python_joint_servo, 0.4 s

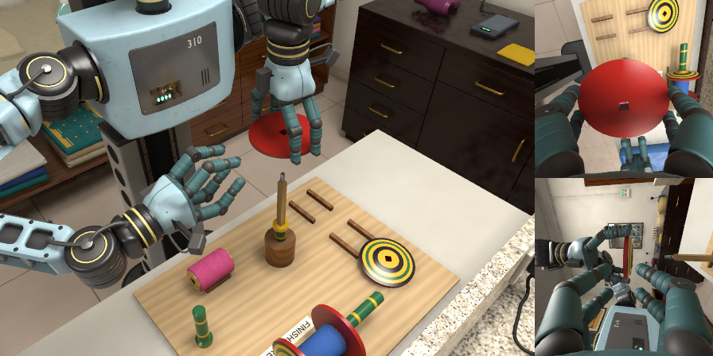R joints 59 75 -67 115 3 53 -100, 417 -114 323, 1 99 14, 0 14 -99, 28, tips 19 -22 131, 19 22 131, -19 22 131, -19 -22 131. L joints 123 16 -94 86 -58 98 61, 417 4 335, -1 0 -100, 98 -19 -1, 105, tips 19 60 131, 19 -61 131, -19 -61 131, -19 61 131. Torso joints 688. Base. Camera 831 -404 769, -55 49 -68, 66 75 1
right.servo_j([1.021, 1.316, -1.163, 2.001, 0.046, 0.923, -1.752])
right.gripper.move(0.028)
right.move_thumb(0.019, -0.022, 0.131)
right.move_index(0.019, 0.022, 0.131)
right.move_middle(-0.019, 0.022, 0.131)
right.move_ring(-0.019, -0.022, 0.131)
left.servo_j([2.146, 0.273, -1.632, 1.507, -1.019, 1.703, 1.063])
left.gripper.move(0.105)
left.move_thumb(0.019, 0.060, 0.131)
left.move_index(0.019, -0.061, 0.131)
left.move_middle(-0.019, -0.061, 0.131)
left.move_ring(-0.019, 0.061, 0.131)
torso.move(0.688)
base.move(0.000, 0.000, 0.000)

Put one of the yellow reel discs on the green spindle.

right.servo_j([1.023, 1.318, -1.163, 2.002, 0.041, 0.922, -1.749])
right.gripper.move(0.029)
left.servo_j([2.144, 0.257, -1.631, 1.488, -1.025, 1.699, 1.059])
left.gripper.move(0.090)
left.move_thumb(0.019, 0.050, 0.133)
left.move_index(0.019, -0.046, 0.134)
left.move_middle(-0.019, -0.046, 0.134)
left.move_ring(-0.019, 0.046, 0.135)
